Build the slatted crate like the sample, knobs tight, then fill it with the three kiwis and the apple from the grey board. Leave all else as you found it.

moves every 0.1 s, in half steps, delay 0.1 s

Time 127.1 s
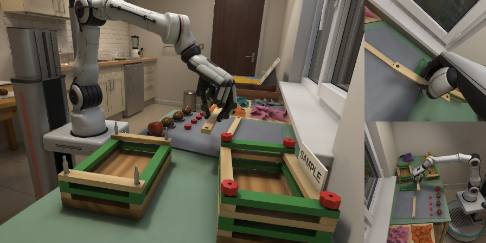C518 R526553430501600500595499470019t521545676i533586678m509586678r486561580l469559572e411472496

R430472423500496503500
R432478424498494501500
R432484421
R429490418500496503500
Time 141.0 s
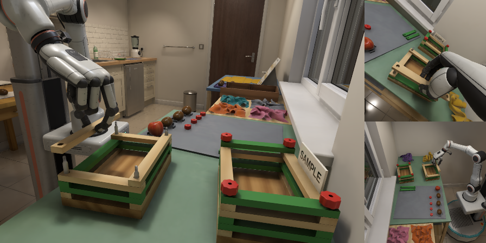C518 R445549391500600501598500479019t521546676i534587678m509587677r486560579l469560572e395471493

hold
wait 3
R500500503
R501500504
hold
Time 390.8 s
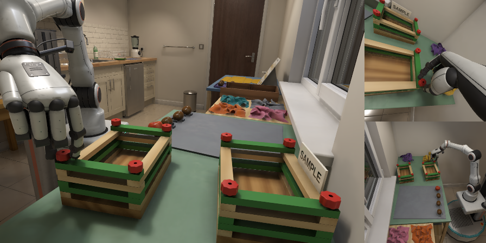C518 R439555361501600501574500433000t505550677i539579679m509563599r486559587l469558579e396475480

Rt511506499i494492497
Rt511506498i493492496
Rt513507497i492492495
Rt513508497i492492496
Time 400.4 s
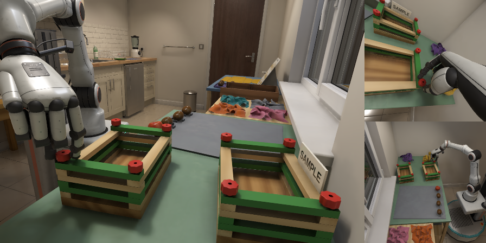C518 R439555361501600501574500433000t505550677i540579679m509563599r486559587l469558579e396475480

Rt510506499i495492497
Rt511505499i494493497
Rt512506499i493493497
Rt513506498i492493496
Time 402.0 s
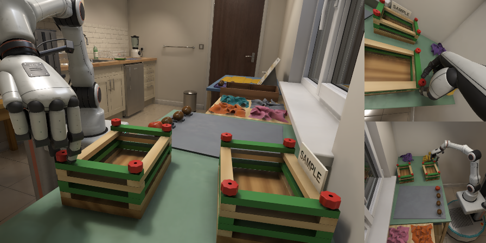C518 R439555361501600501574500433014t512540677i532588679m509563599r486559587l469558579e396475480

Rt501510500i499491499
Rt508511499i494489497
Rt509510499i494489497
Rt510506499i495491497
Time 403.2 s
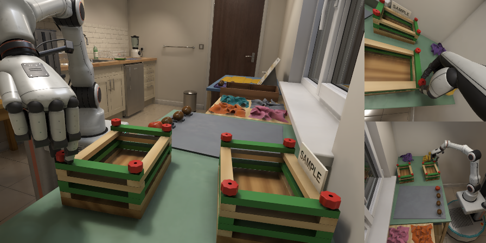C518 R439555361501600500574500433010t518543677i525585679m509563599r486559587l469558579e396475480

Rt503499500i498502500
Rt503496499i499505499
Rt499496499i500505499
Rt492499500i507502500
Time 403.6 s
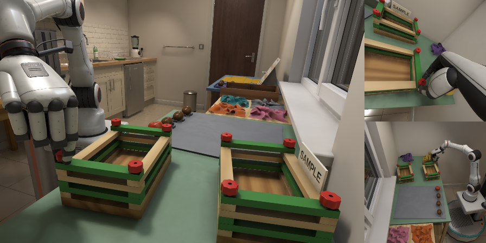C518 R439555361501600500574500433014t523540677i522587679m509563599r486559587l469558579e396475480

Rt484503500i514497500
Rt482508500i517492500
Rt488509500i512491500
Rt497510500i503491499
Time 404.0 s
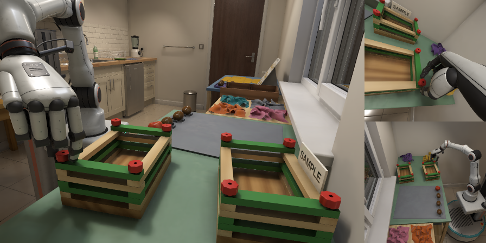C518 R439555361501600501574500433012t508542677i536586679m509563599r486559587l469558579e396475480

Rt506511499i496490498
Rt509511499i493489497
Rt509506500i494492498
Rt510506499
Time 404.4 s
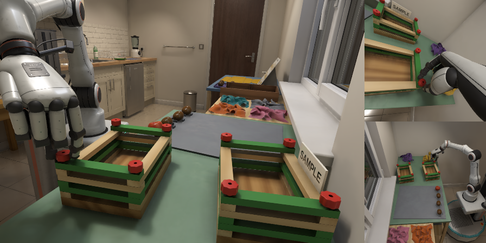C518 R439555361501600501574500433000t505550677i539578678m509563599r486559587l469558579e396475480

Rt511506499i495493497
Rt512506498i493493496
Rt513507498i492493496
Rt514508497i492492496
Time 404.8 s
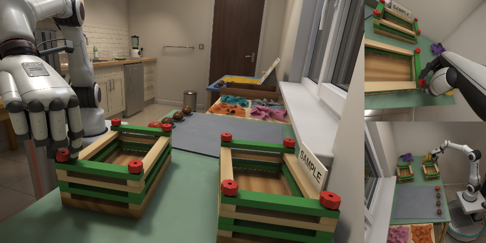C518 R439555361501600501574500433004t508547677i535581679m509563599r486559587l469558579e396475480

Rt514510497i493491496
Rt513511497i494489497
Rt511512497i497489497
Rt505500500i498501500
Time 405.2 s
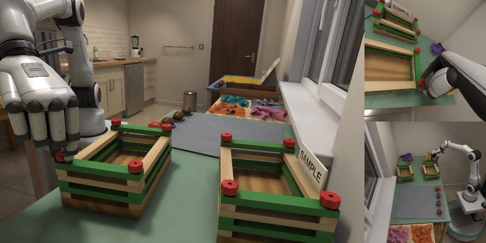C518 R439555361501600500574500433011t519542677i524585679m509563599r486559587l469558579e396475480

Rt503497500i500504500
Rt501496499
Rt496498499i504503499
Rt487502500i511499500
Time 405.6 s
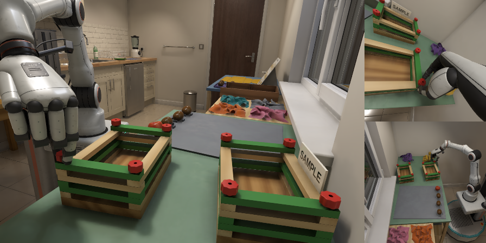C518 R439555361501600500574500433016t523539677i522588679m509563599r486559587l469558579e396475480

Rt482507500i517494500
Rt484509500i515491500
Rt493509500i506491499
Rt503510499i498490498
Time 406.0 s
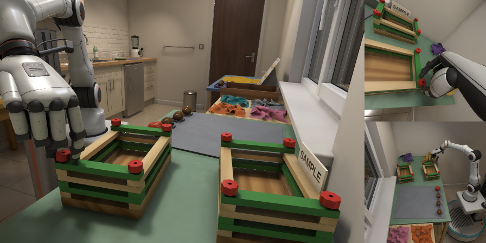C518 R439555361501600501574500433008t505544677i540584679m509563599r486559587l469558579e396475480

Rt509511499i494489497
Rt510507500i494491498
hold
Rt510506499i494492497
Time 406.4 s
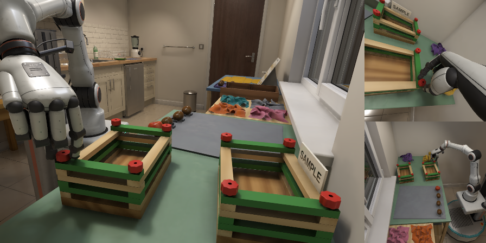C518 R439555361501600501574500433000t506550677i539579679m509563599r486559587l469558579e396475480

Rt510506498i493492496
Rt512507498i492493496
Rt513507497i492492496
Rt513509497i493491496
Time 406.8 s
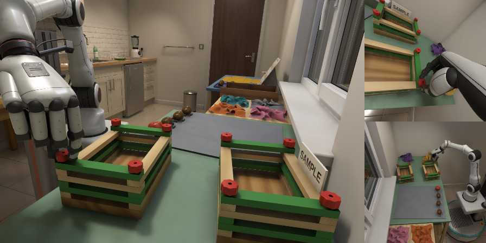C518 R439555361501600500574500433006t511546677i533582679m509563599r486559587l469558579e396475480

Rt512510497i494490496
Rt510512497i496489497
Rt506500500i497501500
Rt504498499i499503500
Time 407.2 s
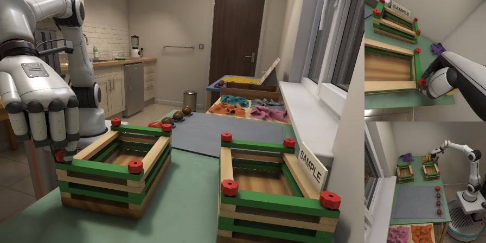C518 R439555361501600500574500433011t520542677i523585679m509563599r486559587l469558579e396475480

Rt502496499i499505499
Rt498497500i501503500
Rt490499500i508501500
Rt483505500i515496500
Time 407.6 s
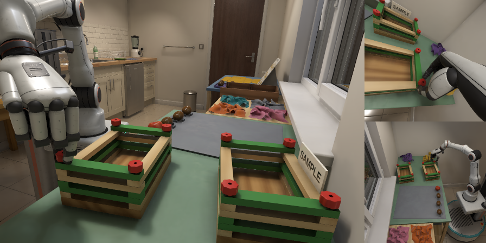C518 R439555361501600501574500433016t523538677i522589678m509563599r486559587l469558579e396475480

Rt482509500i517492500
Rt489510500i510491500
Rt499510500i501491499
Rt507511499i495489497
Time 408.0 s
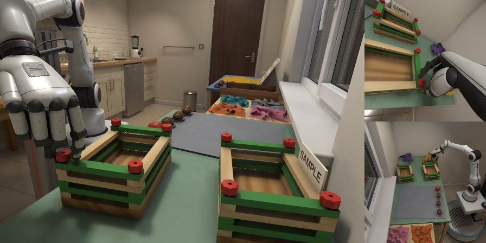C518 R439555361501600501574500433006t503546677i541582679m509563599r486559587l469558579e396475480

Rt509511499i493489497
Rt510506500i495492498
Rt510505499i495492497
Rt511505499i494493497
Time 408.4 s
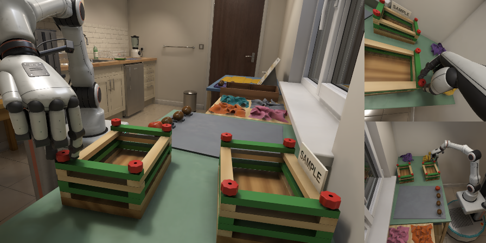C518 R439555361501600501574500432000t505550677i538579679m509563599r486559587l469558579e396475480

Rt513506498i493493496
Rt514507498i492493496
Rt514508497i492492496
Rt514510497i493490496
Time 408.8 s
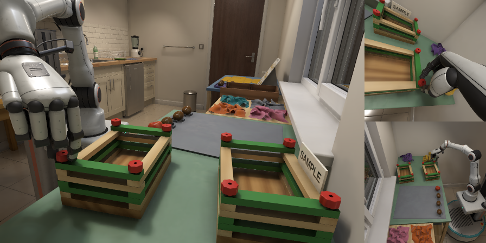C518 R439555361501600500574500433007t511545677i532583679m509563599r486559587l469558579e396475480

Rt512511497i495489497
Rt510512497
Rt505499500i499501500
Rt503496500i499504500
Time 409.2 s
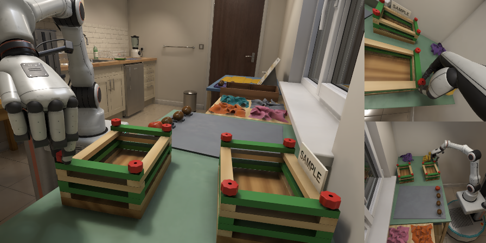C518 R439555360501600500574500433011t521542677i522585679m509563599r486559587l469558579e396475480

Rt501496499
Rt494498499i505502499
Rt486503500i513498500
Rt481508500i517494500
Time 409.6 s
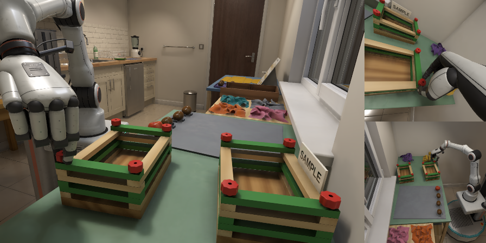C518 R439555361501600500574500433017t522538677i523588679m509563599r486559587l469558579e396475480

Rt486510500i513492500
Rt495510500i505491499
Rt504510500i497490498
Rt509511499i494488497
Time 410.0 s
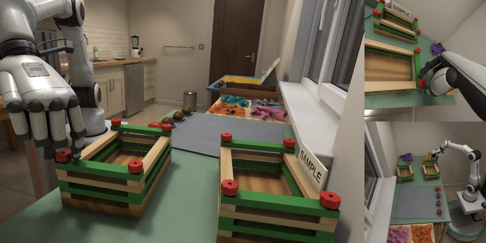C518 R439555361501600501574500433003t503548677i541581679m509563599r486559587l469558579e396475480

Rt510507499i494491497
Rt510506499
Rt511505499i494492497
Rt511506498i493492496
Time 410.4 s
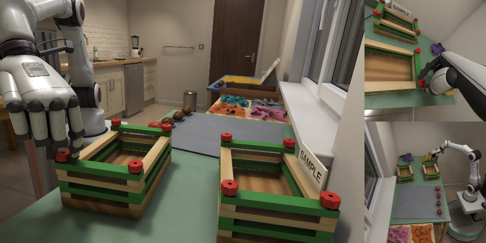C518 R439555361501600500574500433001t507549677i538580679m509563599r486559587l469558579e396475480

Rt512507498i492492496
Rt513508497i492492496
R500498503t513509497i493491496
Rt512510497i494490496
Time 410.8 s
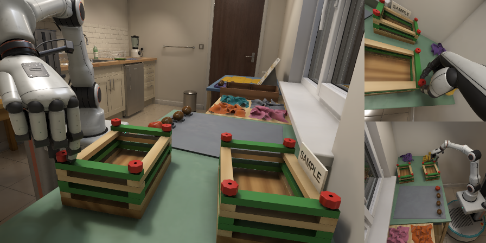C518 R439555361501600500574500433008t514544677i530584679m509563599r486559587l469558579e396475480

Rt510512497
Rt505500500i497501500
Rt503497499i499504500
Rt502496499i499505500
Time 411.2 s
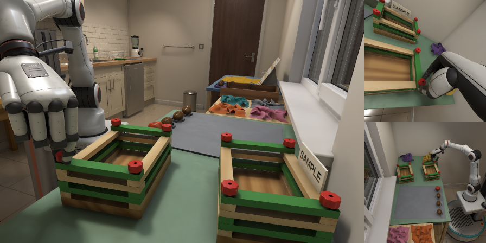C518 R439555361501600500574500433011t522542677i522585678m509563599r486559587l469558579e396475480

Rt497497500i503503500
Rt489500500i510500500
Rt482506500i516495500
Rt483510500i516492500
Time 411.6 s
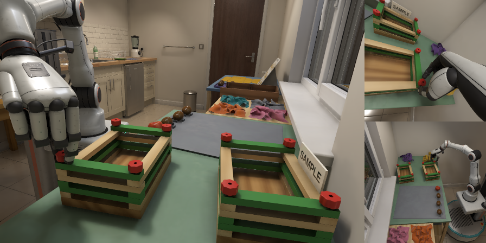C518 R439555361501600501574500433017t519538677i526589679m509563599r486559587l469558579e396475480

Rt491510500i508491500
Rt501510500i499490499
Rt508511499i494488497
Rt509510499i494489497
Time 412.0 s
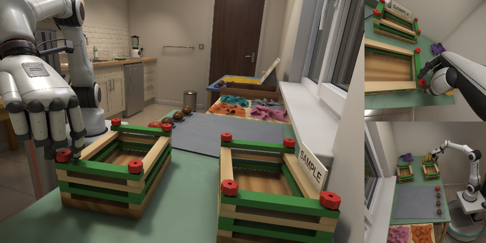C518 R439555361501600501574500433001t504549677i540579679m509563599r486559587l469558579e397475480

Rt510506499i495492497
Rt510505499i494493497
Rt511505499i493493497
Rt513506498i493493496
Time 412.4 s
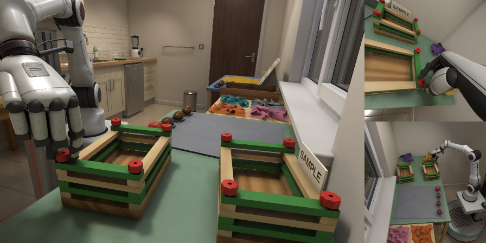C518 R439555361501600501574500433001t507549677i537579679m509563599r486559587l469558579e397475480

Rt514507498i493493496
Rt514509497i492492496
Rt514510497i493490496
Rt512512497i495489497
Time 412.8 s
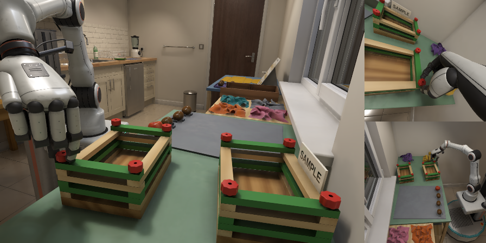C518 R439555361501600500574500433009t514543677i528584679m509563599r486559587l469558579e396475480

hold
Rt504499500i499502500
Rt503496500i500505500
Rt501496500
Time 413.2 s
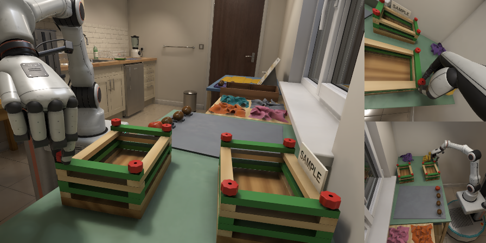C518 R439555360501600500574500433012t522542677i522586679m509563599r486559587l469558579e396475480

Rt493499500i507502500
Rt484504500i514497500
Rt481508500i517492500
Rt488509499i512491499
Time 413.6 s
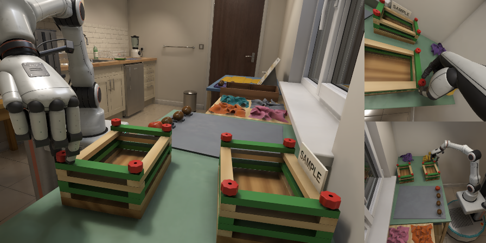C518 R439555361501600500574500433016t515539677i530589679m509563599r486559587l469558579e396475480

Rt497510499i503491499
Rt506511499i496490498
Rt509511499i493488497
Rt510507500i494491498
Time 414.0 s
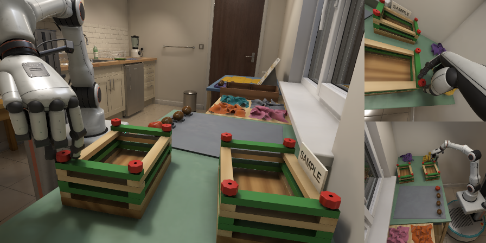C518 R439555361501600501574500433000t505550677i540579679m509563599r486559587l469558579e397475480

Rt510506500i494492497
Rt511506499i494492496
Rt511506498i493492496
Rt512507497i492492496
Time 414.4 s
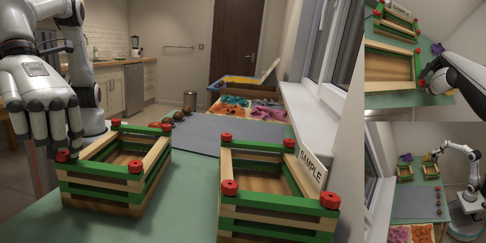C518 R439555361501600500574500433003t508548678i536581679m509563599r486559587l469558579e396475480

Rt513508497i492491496
Rt513509497i493490496
Rt512511497i495490496
hold
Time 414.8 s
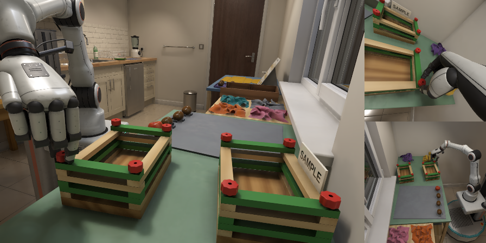C518 R439555361501600500574500433010t517543677i526585679m509563599r486559587l469558579e396475480

Rt504500500i498501500
Rt503497499i499504500
Rt501496499i499505500
Rt495498500i504503500
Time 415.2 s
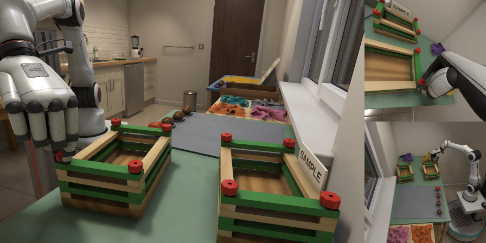C518 R439555361501600501574500433013t523540677i522587679m509563599r486559587l469558579e396475480

Rt487501500i512499500
Rt482506500i517494500
Rt484509500i515492500
Rt493510500i506491499
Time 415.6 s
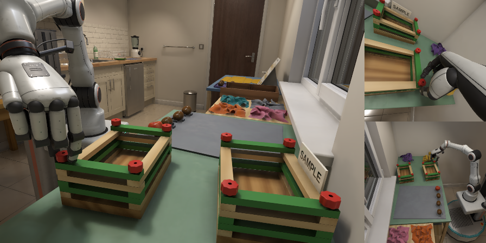C518 R439555361501600501574500433014t511540677i534587679m509563599r486559587l469558579e396475480

Rt503511499i498490498
Rt509512499i494488497
Rt510507500i494491498
Ri495492498
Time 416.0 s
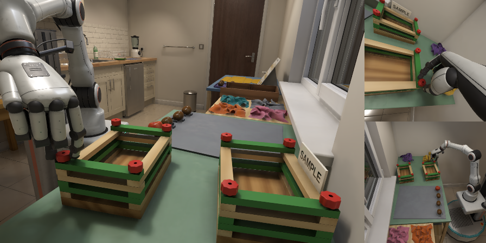C518 R439555361501600501574500433000t505550677i539578678m509563599r486559587l469558579e397475480

Rt510506499i494493497
Rt511506498i493493496
Rt513506498i492493496
Rt514507497i492493496
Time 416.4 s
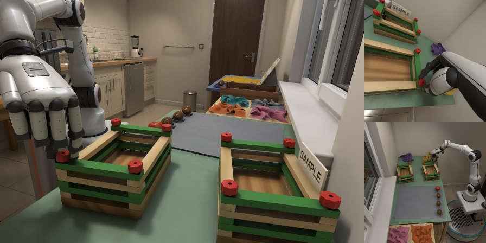C518 R439555361501600501574500433003t507548677i535581679m509563599r486559587l469558579e396475480

Rt515509497i493492496
Rt514511497i494490497
Rt511512497
Rt506500500i497500500
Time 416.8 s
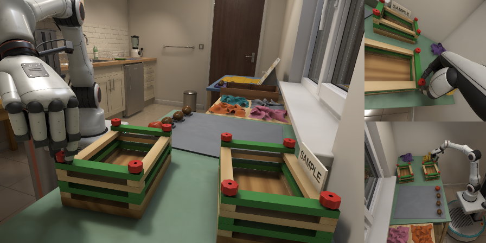C518 R439555361501600500574500433011t518542677i525585679m509563599r486559587l469558579e396475480

Rt504498500i499503500
Rt503496500i499505500
Rt499497500i501503500
Rt491500500i509501500
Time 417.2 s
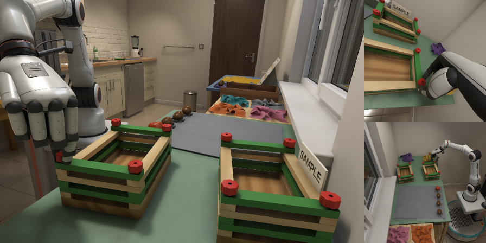C518 R439555361501600500574500433015t523539677i522588679m509563599r486559587l469558579e396475480

Rt483505500i515496500
Rt482509499i516492499
Rt489510499i510491499
Rt499510500i501491499
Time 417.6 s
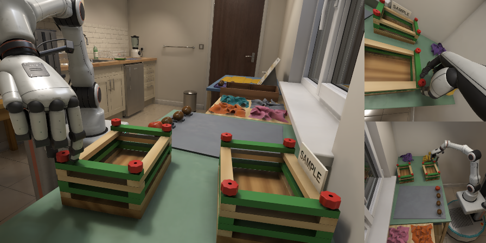C518 R439555361501600501574500433008t504544677i539583678m509563599r486559587l469558579e396475480

Rt507511499i495489498
Rt509511499i493488497
Rt510506499i494491497
Rt511506500i495492497
